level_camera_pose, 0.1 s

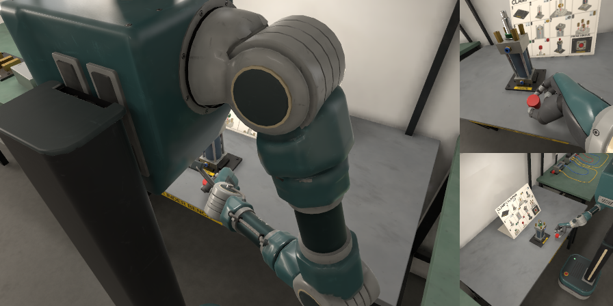R -101 712 650, -56 70 45, 62 0 78, 14, tips 15 26 124, 16 67 125, 7 44 63, -10 41 57, -22 41 52. Base. Camera 771, -4 67 74, 100 6 0
R475678413444570545562500578014t500500500i500500500m500500500r500500500l500500500 B500500500

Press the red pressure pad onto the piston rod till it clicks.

R475678412443569545562500578000t502521493i503480493l501499501
